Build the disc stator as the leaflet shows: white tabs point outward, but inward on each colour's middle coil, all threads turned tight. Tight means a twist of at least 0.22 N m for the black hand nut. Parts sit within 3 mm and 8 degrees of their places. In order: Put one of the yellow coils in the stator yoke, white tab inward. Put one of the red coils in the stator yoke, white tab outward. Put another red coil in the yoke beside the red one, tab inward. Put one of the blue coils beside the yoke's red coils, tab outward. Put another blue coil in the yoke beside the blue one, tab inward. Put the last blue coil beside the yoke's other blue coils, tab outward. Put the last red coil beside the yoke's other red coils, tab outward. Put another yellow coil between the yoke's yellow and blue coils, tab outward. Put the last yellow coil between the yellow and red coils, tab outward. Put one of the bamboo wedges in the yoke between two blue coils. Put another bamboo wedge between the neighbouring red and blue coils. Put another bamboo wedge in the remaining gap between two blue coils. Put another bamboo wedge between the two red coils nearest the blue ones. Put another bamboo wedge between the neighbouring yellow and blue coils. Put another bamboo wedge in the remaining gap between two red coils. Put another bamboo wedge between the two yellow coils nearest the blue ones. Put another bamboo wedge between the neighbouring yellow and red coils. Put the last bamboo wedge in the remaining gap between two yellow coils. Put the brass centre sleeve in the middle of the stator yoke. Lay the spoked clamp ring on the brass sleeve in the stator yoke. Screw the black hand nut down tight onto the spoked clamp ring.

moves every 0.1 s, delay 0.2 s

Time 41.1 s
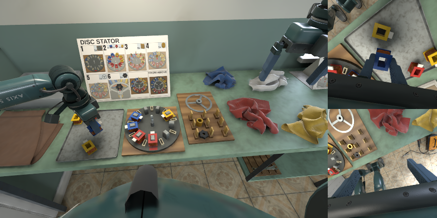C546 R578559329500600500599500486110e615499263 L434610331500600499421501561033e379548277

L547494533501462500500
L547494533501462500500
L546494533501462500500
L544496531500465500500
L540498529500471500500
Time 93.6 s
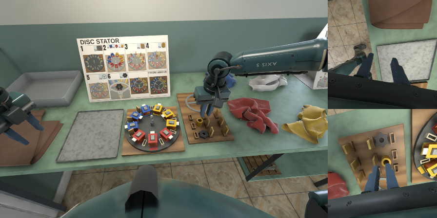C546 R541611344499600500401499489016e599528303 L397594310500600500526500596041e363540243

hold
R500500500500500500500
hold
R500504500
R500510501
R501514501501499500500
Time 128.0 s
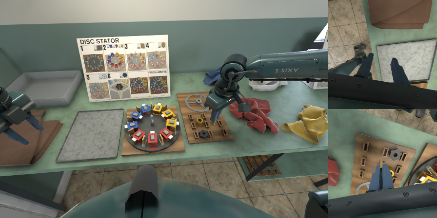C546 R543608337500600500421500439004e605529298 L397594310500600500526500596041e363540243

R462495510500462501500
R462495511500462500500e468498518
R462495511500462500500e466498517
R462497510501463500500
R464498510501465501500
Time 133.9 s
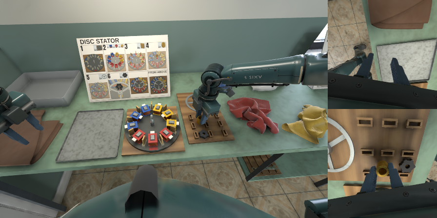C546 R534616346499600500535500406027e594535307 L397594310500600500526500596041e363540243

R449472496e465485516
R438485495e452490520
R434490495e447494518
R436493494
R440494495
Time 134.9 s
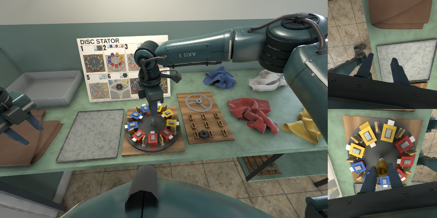C546 R485602341500600500535500406027e555530318 L397594310500600500526500596041e363540243

hold
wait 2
R500503500
R500506501
R500508501
R500510500
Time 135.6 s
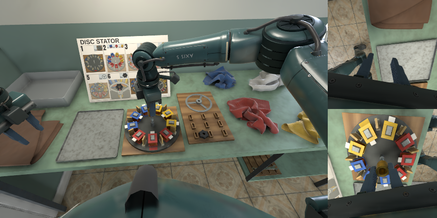C546 R485603341500600500535500406027e554531318 L397594310500600500526500596041e363540243

R501514500
R501517500
R500518500
R500516500
R500513500
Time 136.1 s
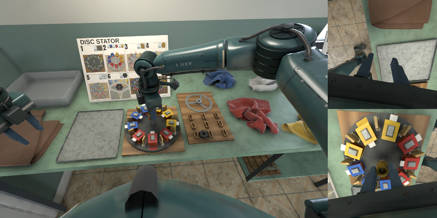C546 R485610342500600500535500406027e554534318 L397594310500600500526500596041e363540243

R500511501
R500512500
R501513500
R500510500
R500507500
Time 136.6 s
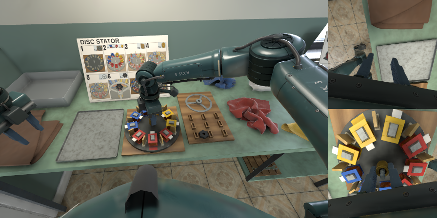C546 R485618342499600500535500407027e553539319 L397594310500600500526500596041e363540243

hold
hold
R501502500500500500510
R501502500500500500509
hold
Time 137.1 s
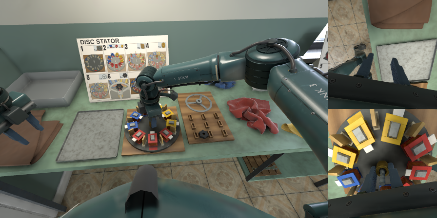C546 R485620342500600500535500407027e552540319 L397594310500600500526500596041e363540243

hold
R499497500
R499489500
R500479500
R500472500
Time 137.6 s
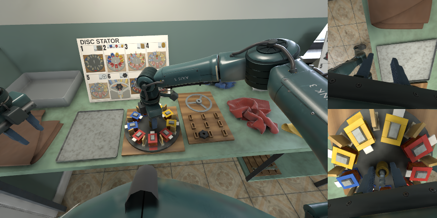C546 R485620342500600500535500407036e553539319 L397594310500600500526500596041e363540243

R502469501500500500505e503480499
R510473507
R522480515
R535492524
R545501531
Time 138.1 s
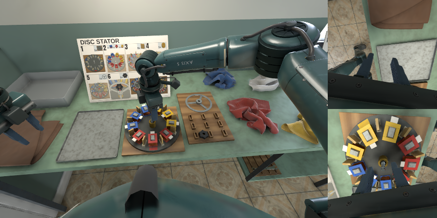C546 R488606344500600500535501406041e558531318 L397595310500600500526500596041e363540244

R550507533
R549508533
R549508533500501500500
R549507534
R549507534
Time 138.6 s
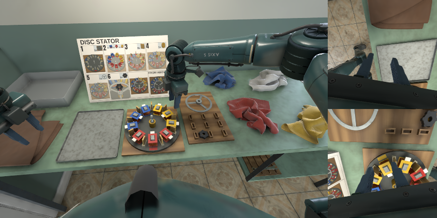C546 R513607361500600500535500406041e572535316 L397595310500600500526500596041e363540243

R548509532
R541515528
R533522522
R519523513
R507519506
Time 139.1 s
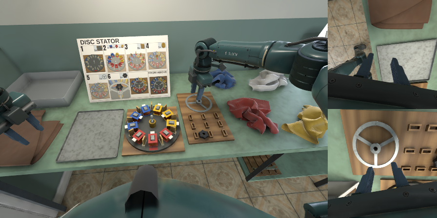C546 R536612376499600500535500406041e576540315 L397595310500600500526500596041e363540243

R501510502
hold
R500500500500501500500
hold
R500501500
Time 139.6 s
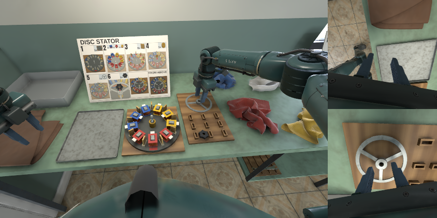C546 R541620380500600500535500406041e575545316 L397595310500600500526500596041e363540243

R501506501
R502512503
R501513502500501500500
R500510501
R500507500
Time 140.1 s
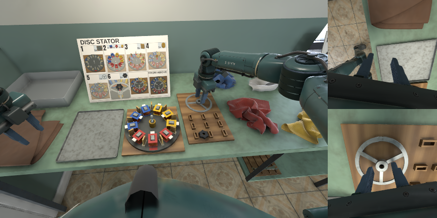C546 R541623380500600500534500406041e574546316 L397595310500600500526500596041e363540243

R500505500500500499477
R500503500
R500501500500500500500
hold
R500499500
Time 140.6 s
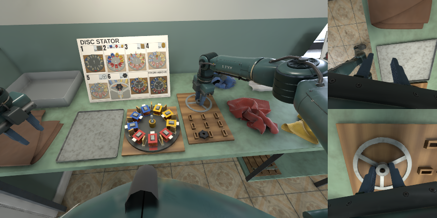C546 R541626381500600500533500406029e572548316 L397595310500600500526500596041e363540243

R500490500
R498477499500501500500
R491463495500505500500e507474499
R483457488500508500500
R470466480500510500500
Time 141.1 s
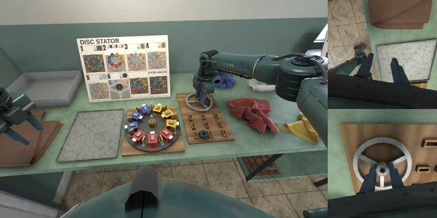C546 R541620380500600500532500405029e574543316 L397595310500600500526500596041e363540243

R459479472500512500500
R453488468500512500500
R452491468500512500500
R452492468499512500500
R452492468499512500500
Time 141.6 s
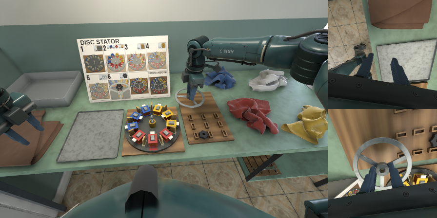C546 R521607367500600500512500401029e573534316 L397595310500600500526500596041e363540243

R452493467500512500500
R452493467500512500500e473489502
R456494470500511501500
R462497474500509500500
R474501482500505500500
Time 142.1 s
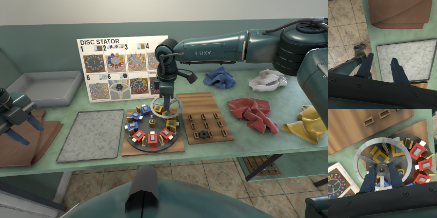C546 R495603349500600500489500401029e559529318 L397595310500600500526500596041e363540243

R485505490
R493505496
hold
R500499500
hold
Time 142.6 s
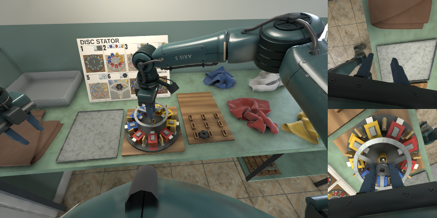C546 R485604342500600500483500402029e553529318 L397595310500600500526500596041e363540243

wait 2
R501502499500501500500
R501506498
R501508499500501500500
R501509500
R500511500
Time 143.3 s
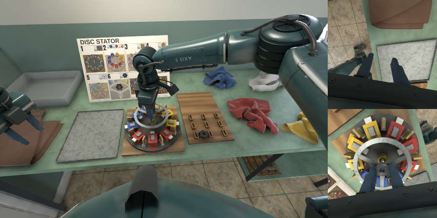C546 R485607342500600500481500402029e553530318 L397595310500600500526500596041e363540243

R500514500
R500514500
R500513500
R500510500
R500507500
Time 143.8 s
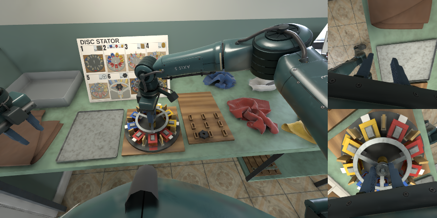C546 R485614342500600500481500402029e552534318 L397595310500600500526500596041e363540243

hold
hold
R500501500500500500510
R500501500500500500509
hold
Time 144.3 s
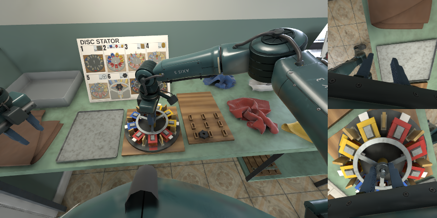C546 R485616342500600500481500402034e552535319 L397595310500600500526500596041e363540243

hold
R500498500
R500489500
R501479499500500500508
R508473498500498500500
R517474496500495500500
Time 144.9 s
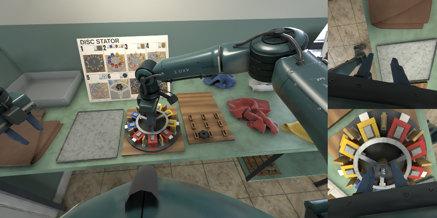C546 R485614342500600500481500402038e552534318 L397595310500600500526500596041e363540243

R535486492500487500500
R551499489500479500500
R559506487500475500500e555496488
R561508486500474500500
R560508486500474499500
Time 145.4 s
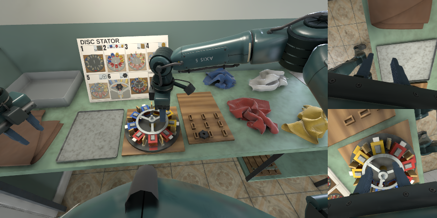C546 R503605338500600501505501400046e575528315 L397595310500600500526500596041e363540243

R558510487499475499500
R550517488499477499500
R540525490499479500500
R524525495500486500500
R510520498500494499500e504506498
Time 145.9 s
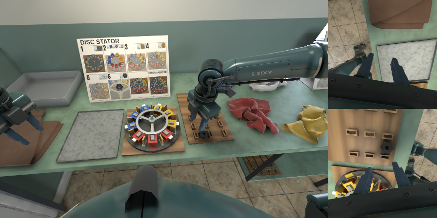C546 R532612330500600500549501413046e599532303 L397595310500600500526500596041e363540243

R502511500e498501502
R500503501
R500500500500500500500
hold
R500501500
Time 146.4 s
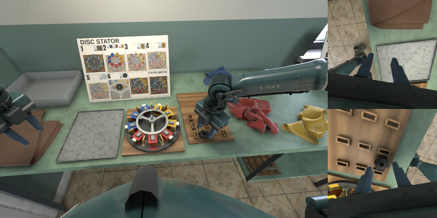C546 R537619330500600500557500418046e600534303 L397595310500600500526500596041e363540243

R501506501500499500500
R501510502500498500500
R501510501
R500507501
R500506501
R500505500500500500477
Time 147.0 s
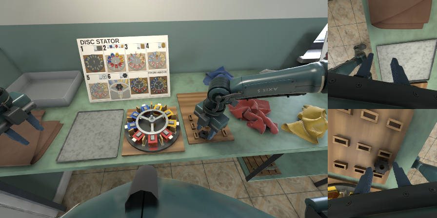C546 R537623330500600500559500419046e600536303 L397595310500600500526500596041e363540243

hold
hold
hold
hold
hold
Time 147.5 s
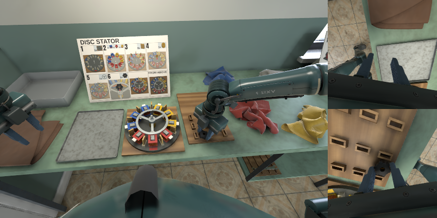C546 R537624330500600500559500419034e599536303 L397595310500600500526500596041e363540243

R500498500
R500487500
R498474501500496500500
R491463502500483500500
R482458503499470500500
R468466506499463500500e477482513
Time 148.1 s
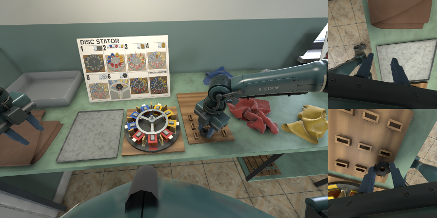C546 R537619330500600500560500420034e600534302 L397595310500600500526500596041e363540243

R457479510500460500500e465488520
R451488511500459500500e458494522
R449492511500459500500
R448493511500459501500
R449494511500459501500
